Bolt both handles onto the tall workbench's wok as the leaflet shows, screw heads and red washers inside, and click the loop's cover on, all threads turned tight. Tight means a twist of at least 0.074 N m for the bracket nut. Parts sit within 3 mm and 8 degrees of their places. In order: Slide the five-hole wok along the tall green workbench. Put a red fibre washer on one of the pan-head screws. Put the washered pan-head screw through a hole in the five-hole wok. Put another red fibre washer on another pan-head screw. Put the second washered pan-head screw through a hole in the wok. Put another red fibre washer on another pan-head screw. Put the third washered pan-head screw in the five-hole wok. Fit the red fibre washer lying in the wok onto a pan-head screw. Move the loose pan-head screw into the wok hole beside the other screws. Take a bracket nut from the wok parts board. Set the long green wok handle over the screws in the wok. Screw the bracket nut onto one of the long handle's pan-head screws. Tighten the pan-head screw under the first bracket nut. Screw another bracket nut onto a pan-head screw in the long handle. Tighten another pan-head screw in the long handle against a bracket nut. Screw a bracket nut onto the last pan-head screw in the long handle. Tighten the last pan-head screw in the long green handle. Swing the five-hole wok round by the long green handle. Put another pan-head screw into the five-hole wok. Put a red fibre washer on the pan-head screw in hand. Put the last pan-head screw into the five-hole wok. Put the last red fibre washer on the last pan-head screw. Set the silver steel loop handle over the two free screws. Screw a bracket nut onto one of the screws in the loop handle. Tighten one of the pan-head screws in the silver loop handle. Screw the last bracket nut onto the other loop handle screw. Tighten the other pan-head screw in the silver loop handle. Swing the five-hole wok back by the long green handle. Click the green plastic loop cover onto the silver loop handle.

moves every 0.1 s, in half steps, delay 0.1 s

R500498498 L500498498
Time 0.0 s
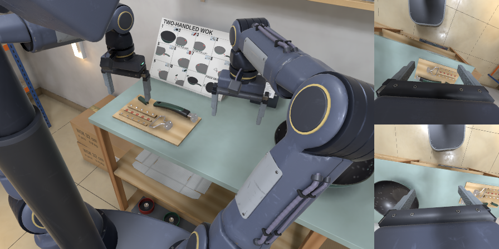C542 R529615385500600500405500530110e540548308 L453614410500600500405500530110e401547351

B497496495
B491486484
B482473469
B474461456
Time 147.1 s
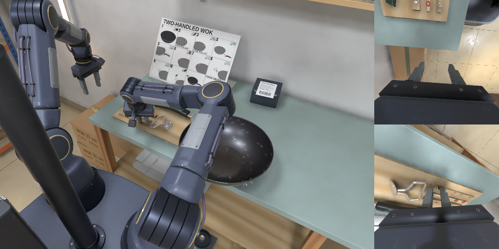C542 R451679454501593537400500502017e516607393 L393661486500600499448499415061e398560420

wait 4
R500500498
hold
hold
R502498498
R502496498500500500494
hold
R500496498
hold
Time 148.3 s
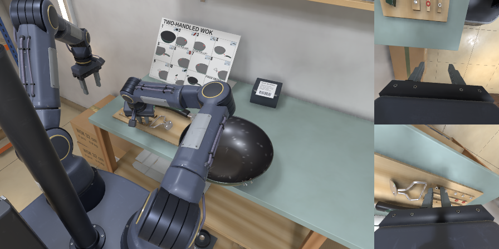C542 R451679454501593537400500502017e516607393 L393661486500600499448499415061e398560421

R500498498500498502496
hold
R502498498500500500497
hold
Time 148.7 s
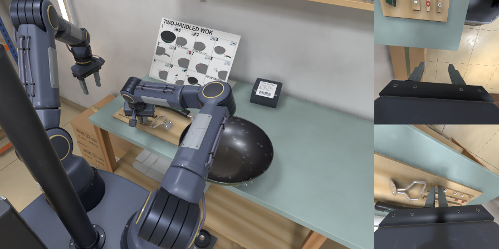C542 R451679454500593537400500502007e517607393 L393661486500600499448499415061e398560420

hold
hold
R500492498
R500482498
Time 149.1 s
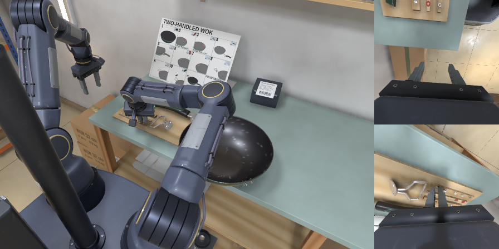C542 R451679454501593537400500502007e516607393 L393661486500600499448499415061e398560420

R500470498
R503460495
R510448490
R523442482502498502500e529474479 L505496495
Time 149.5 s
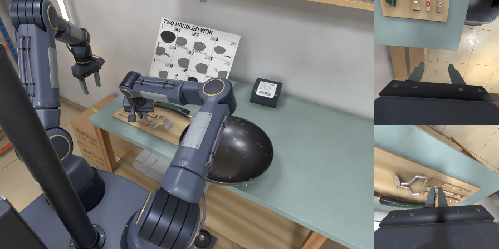C542 R451672454501593537400500502007e517604392 L393661486500600499448499415061e398560420

R549450467504496501500e556476463 L533496490
R575460452506496501500e578472445 L564494484
R589468443506496501500e589472431 L596494479
R593472439506494501500e589476421 L610494476
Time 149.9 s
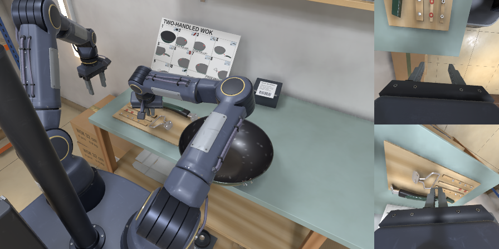C542 R463663447499591541400499500007e527598385 L402661485500600499448499415061e400559419

R593472439506494501500e588480411 L617494475
R595474438508494501500e582480402 L617492475
R593472439508494501500e575482395 L617492475
R594472436506494499500e569484386 L619492474502498498500
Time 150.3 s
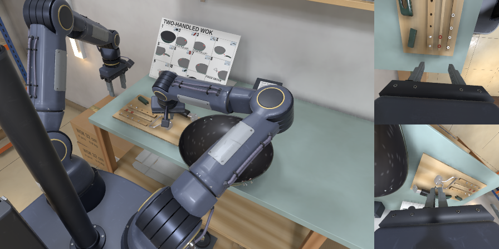C542 R482657435497589545400499495007e545593367 L426660480499600499448499415061e409558417

R593472439506494499500e560488380 L619494473
R593474439506496501500e550492373 L617494475
R593474439506496501500e541498369 L617494475
R593472439506494501500e532504364 L617494475
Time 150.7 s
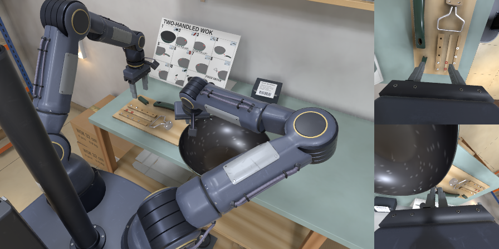C542 R501652423495587549400499491007e558590343 L450659476500600500448500414061e420559415

R593472439508494501500e524512362 L617494475
R593472441508496501500e515522367 L616494477
R591474441508496499500e507532379 L612496478
R585474444506496499500e503538390 L606502477
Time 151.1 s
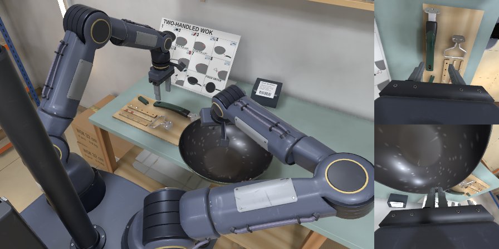C542 R520646411492584554401499487007e563592314 L474658471500600500448500414061e433563413

R571480453506496499500 L582520481
R549486469 L551538489
R523492484502498500500 L522544496
R505496495 L504538499
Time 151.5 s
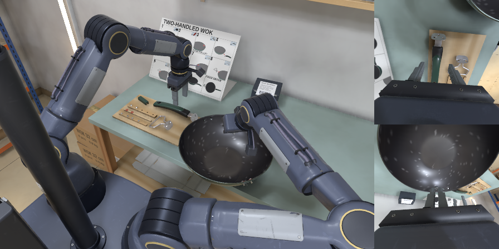C542 R534643402491582557401500485007e563599296 L490663468500600500448500414061e444570413

L498522500
hold
hold
hold
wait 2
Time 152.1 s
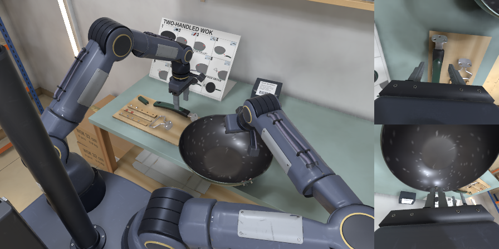C542 R534643402491582557401500485007e563600294 L490667468500600500448500414061e445572414

R494498501 L494500501
hold
L494500501
L496498501
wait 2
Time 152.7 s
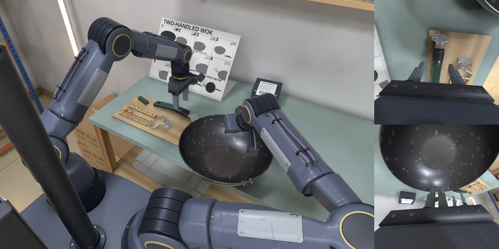C542 R534642402491582557401500485007e563600295 L490667468500600500448500414061e445572415

L498508498
L497518496
L497530494
L497534496
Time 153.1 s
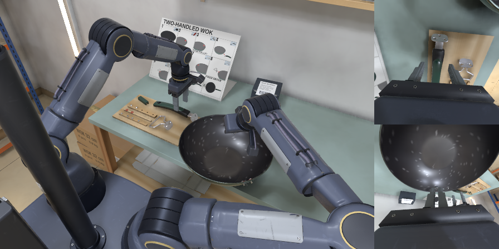C542 R534642402491582557401500485007e563600295 L490670468500600500448500414061e446572415

L497532496
L496524499
L498516498
L498510498
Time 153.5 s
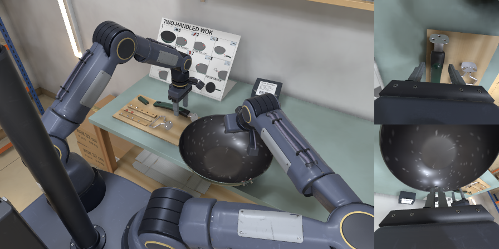C542 R534642402491582557401500485007e563600295 L489676468500600500448500414061e447575416

hold
hold
L498500500500500500460
L498500500500500500460
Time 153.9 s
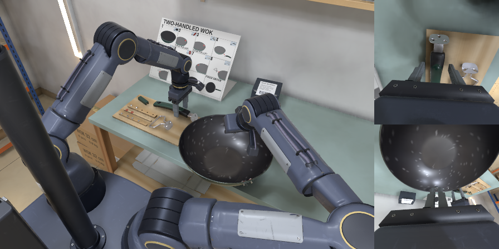C542 R534642402491582557401500485007e563600295 L490677468500600500448500414061e448576417

L498498498500500500460
L498498498500500500460
L498498498500500500460
hold
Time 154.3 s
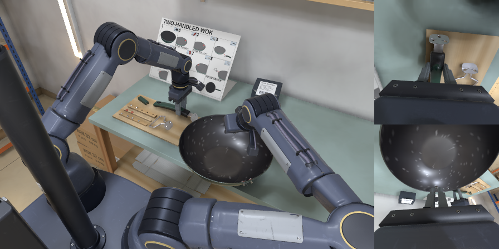C542 R534642402491582557401500485007e563600295 L490677468500600500448500414032e448576416

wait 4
L496490501
L496480501
L498464500
L498452498
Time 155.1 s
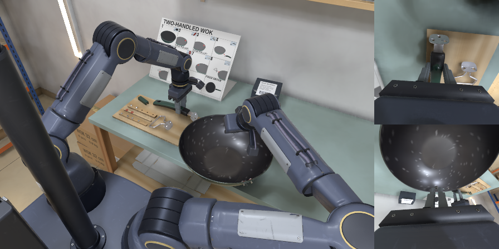C542 R534643403491582557401500485007e563600295 L489675468500600500448500414032e447575416

L498436498500502500500
L496430499500508500500
L491440496500522498500
L486456490498536498500
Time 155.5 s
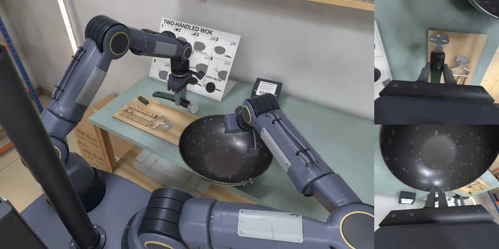C542 R534642402491582557401500485007e563600295 L489662468500600500445500417032e444570414

L479472487496550499500
L477480488496558499500
L477486488495560497500
L477486488495560497500
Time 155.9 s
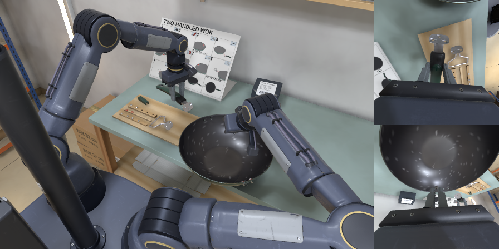C542 R534642402491582557401500485007e563600295 L486657465501600497419499442032e438566414

L477484486497562496500
L475486484497562494500
L477484486497560494500
L476486488497562494500
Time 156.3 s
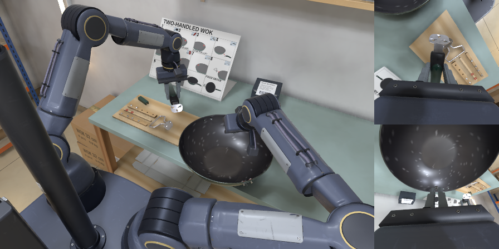C542 R534642402491582557401500485007e563600295 L482655462502600494402501482032e431563415

L477486486497562494500
L477486486497562494500
L479484485497560492500
L477484488497560492500
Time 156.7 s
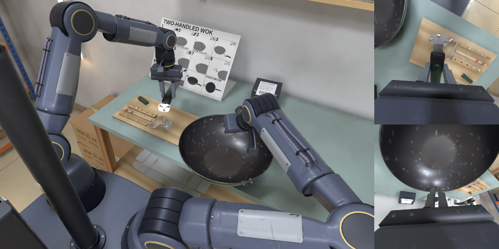C542 R534642402491582557401500485007e563600295 L477652460503600491404505526032e424561416

L477484488499560492500
L477486486499562492500
L477486486498562490500
L477484486498562490500
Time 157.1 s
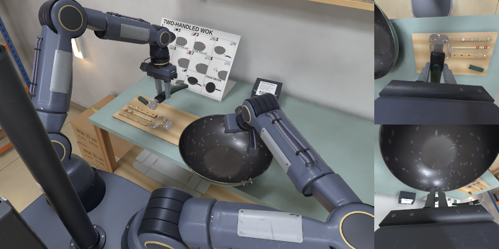C542 R534642402491582557401500485007e563600295 L473649457504599488424511564032e417560417

L477484486498560490500
L477484486498560490500
L477486486498560490500
L477486486500562488500
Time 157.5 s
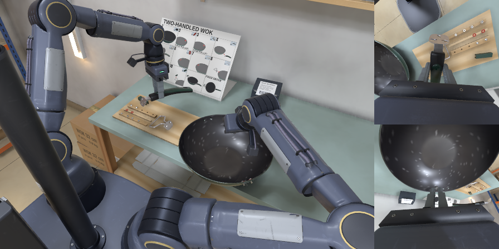C542 R534642402491582557401500485007e563600295 L469646454505599484459516590032e410559417

L477486488500562488500
L477484488500560488500
L477484486500562488500
L477484486499562486500
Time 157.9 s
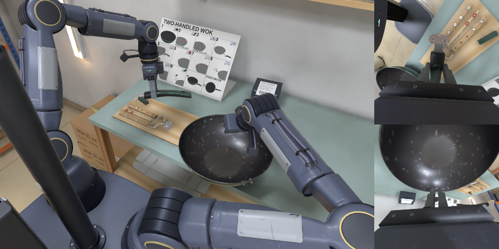C542 R534642403491582557401500485007e563600295 L465644452506598482502518598032e404558417

L477486486499562486500
L477484486499560486500
L477484486499560484500
L477484486501560484500
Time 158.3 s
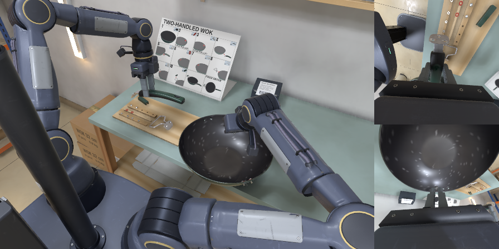C542 R534642403491582557401500485007e563600295 L460641449507597479545516588032e399557416

L477486486501560484500
L479486485501562484500
L479486485501560484500
L479484487501556484500
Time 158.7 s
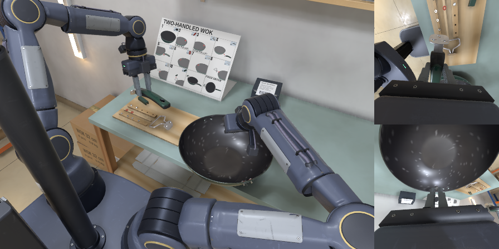C542 R534642403491582557401500485007e563600295 L456638447509597476579508560032e393557415

L482488489500546488500
L486492492501532492500
L493494495501518494500
L495496497
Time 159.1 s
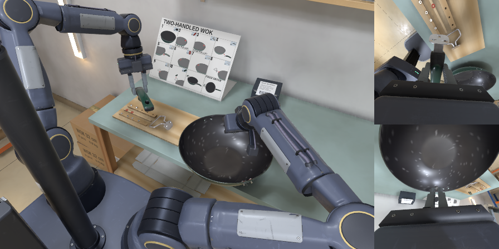C542 R534642403491582557401500485007e563600295 L453636445509596474594500535032e390556414

L498498498500502500500
hold
hold
hold
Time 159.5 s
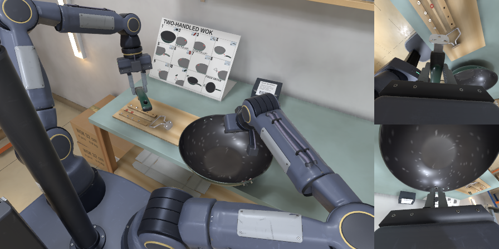C542 R534642403491582557401500485007e563600295 L453636445509596474594500533032e389556413

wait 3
L499500496
hold
L498498498
hold
B498497500
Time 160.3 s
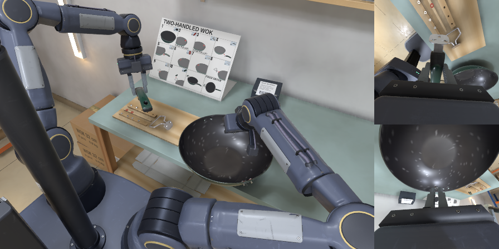C542 R534642403491582557401500485007e563600295 L453636444509596474594500533032e389556413

B493488500
B487475500
B480461499
B475452499
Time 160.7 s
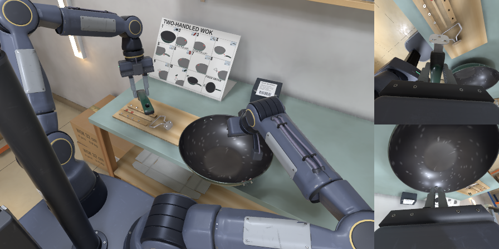C542 R537642397491582557401500485007e566600290 L457637439510596473594500533032e392556409

R501500496 B471447499
B471446500
B472447500
B475454500
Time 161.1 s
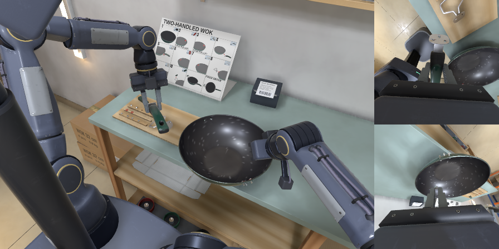C542 R550642375491582557401500485007e577600270 L470636417509596474594500533032e404556389

B481464499
B487476499
hold
hold
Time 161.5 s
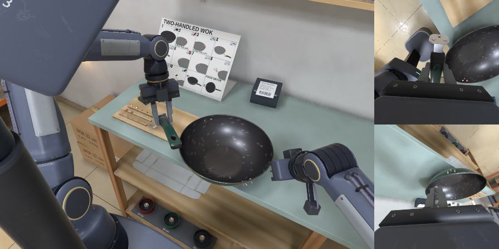C542 R558643361491582557401500485007e586600255 L478636404509596474595500533032e413556374

hold
hold
hold
hold
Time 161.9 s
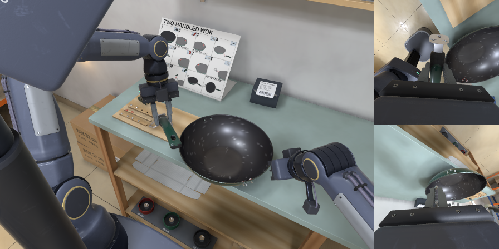C542 R558643362491582557401500485007e587600254 L478636404509596474594500533032e413556373

hold
R498498498500502502500
R500500500504512511500
R504502499506524523500
R506504499508536533500
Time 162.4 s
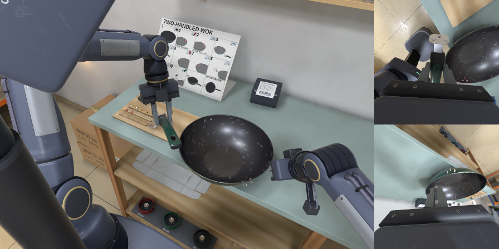C542 R558643362491581558401497488007e586600253 L478636404509596474594500533032e413556373

R508504499509540541500
R508504501510542545500e499530470
R508504501510542547500e499534470
R508504501508540547500
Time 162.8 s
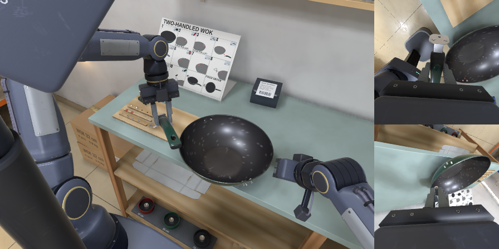C542 R559644362486574566406470514007e586604247 L477636404509596474594500533032e413556373

R508504501509540549500 L501496496
R508504501507538552500 L519488480
R508504499507536552500 L542480462
R510504498505534552500e496534476 L563482444
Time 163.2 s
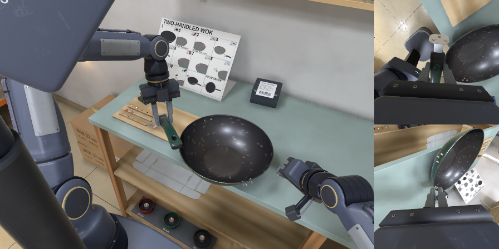C542 R561645363481564574429439535007e585609242 L479636403509596474594500533032e414556373

R508504499506534554500e496538478 L579488431
R508504501506532554500 L587494428
R508504501504530556500 L588496425
R510504498504526556500 L586498426
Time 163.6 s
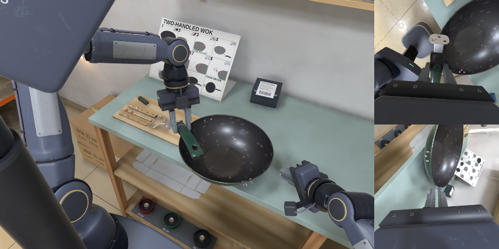C542 R563646363478554581467417545007e584616237 L495633390509596474594500533032e421556374

R508502499504526556500 L586498424
R508504499502524557500 L586498424
R508504501502524559500e496546489 L588498423
R508502501502522559500e494554489 L586498426
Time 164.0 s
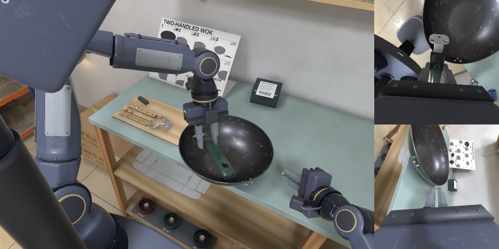C542 R566647363474542587511412546007e583623233 L513633375509596474594500533032e433557375

R508502499502518559500e492552491 L585498428
R508504499501516561500e492548489 L586498426
R508504499501516563500e490548492 L584504426
R508502499499514561500e491548494 L577518431
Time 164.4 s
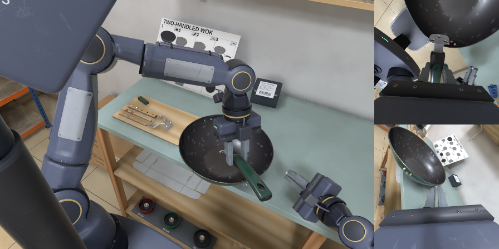C542 R568648363470529591553426541007e581634231 L532633360509596474594500533032e450560374

R508502499499512563500e489550496 L570534439
R508502499499510561500e487552498 L551554456
R508502499499508561500e487548498 L532566472
R506502499499506561500e488546500 L510566488
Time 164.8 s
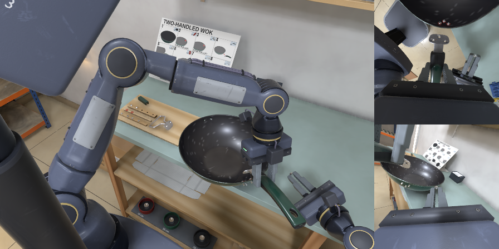C542 R570649362468517593583457536007e579643230 L546640348509596474595500533032e465566370

R506506499500504559500 L501560496
R502516498500502543500 L496544501
R497530496499500531500 L496532501500500498500
R491544496
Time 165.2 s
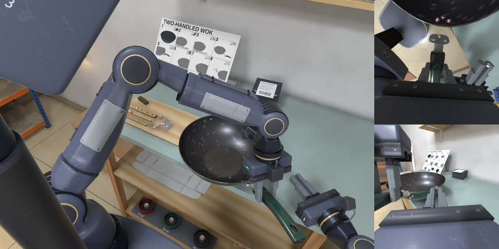C542 R572651362467505594594493533007e576652230 L548653346509596474594500533032e469570371

R487552494501500504500 L498502498
R487556494
R487556496e478540500 L498498498
R489546498e480534502
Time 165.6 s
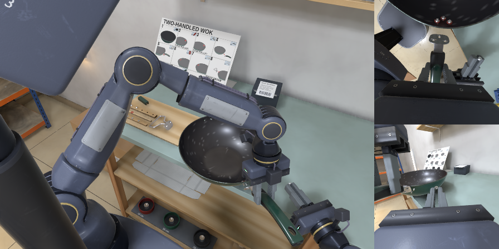C542 R570661361467502594594500533007e572660230 L548655346510596474594500533032e470570372

R489530498e486524501
R493516497
R496506499498500500500
hold
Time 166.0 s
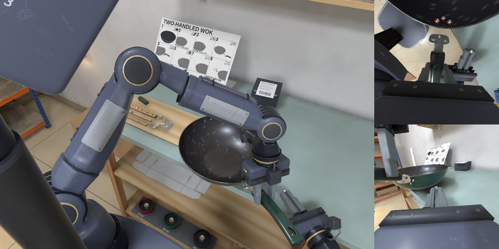C542 R569668361467502594594499533007e569666230 L548655346510596474594500533032e470571372

hold
hold
hold
R498496498
R500496498
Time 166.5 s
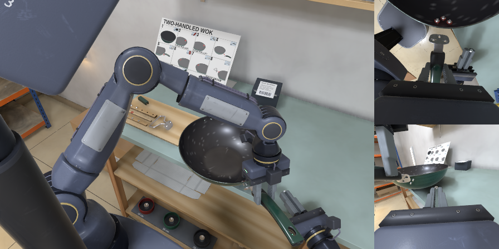C542 R569669361467503594594500533007e569666230 L548655346510596474594500533032e470570372

hold
hold
hold
L497504505
L498510511500498500500
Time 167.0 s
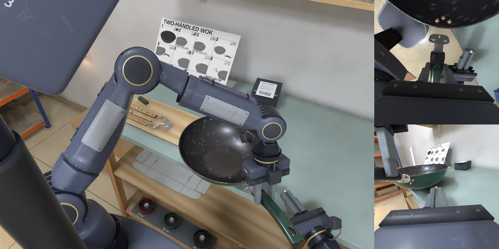C542 R569668361467503594594500533007e569665230 L548655346510596474594499533032e470570372

L499516516
L499516516
L497516517
L497514515
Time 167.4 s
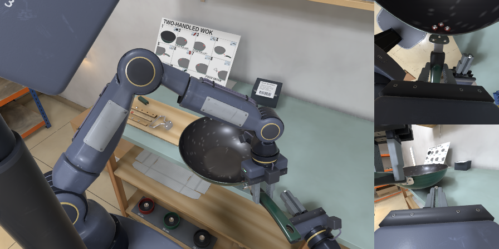C542 R569668361467503594594500533007e569665230 L548659349510596474594500534032e470572373

L496510511
L495502505
L494500501
L496498501
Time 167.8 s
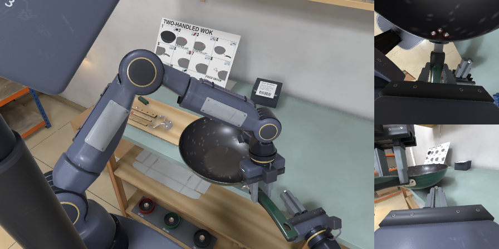C542 R569668361467503594594500533007e569665230 L548661351510596474594500534032e471573374

hold
L498498500
L498498500
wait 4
L498496500
L496496503
hold
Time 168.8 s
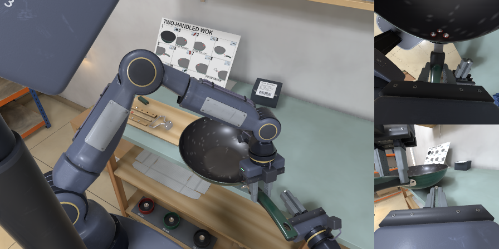C542 R569668361467503594594500533007e569665230 L548661352510596474594500534032e470573374

hold
hold
L498498500
L498498502
hold
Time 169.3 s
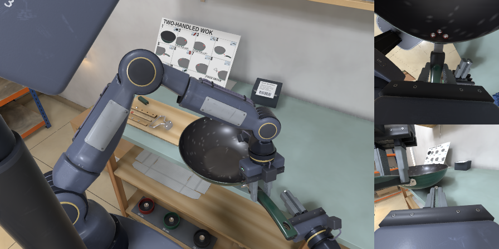C542 R569668361467503594594500533007e569665230 L548661352510596474594500534032e470573375

hold
L496496501
hold
L496496501
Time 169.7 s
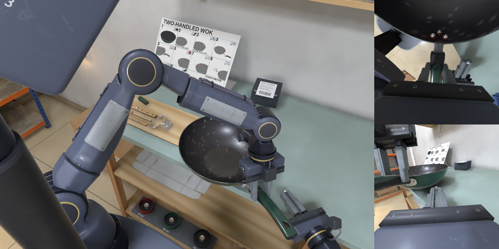C542 R569668361467503594594500533007e569665230 L548660353510596474594500534032e470573375

L494496503
hold
L495496505
hold
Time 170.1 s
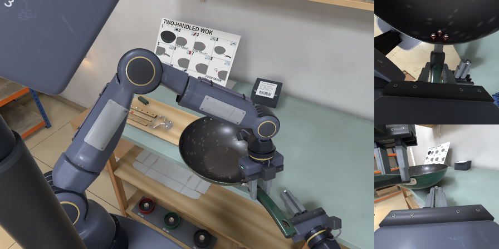C542 R569668361467503594594500533007e569665230 L548660353510596474594500534032e470573375

L497496505
hold
hold
hold
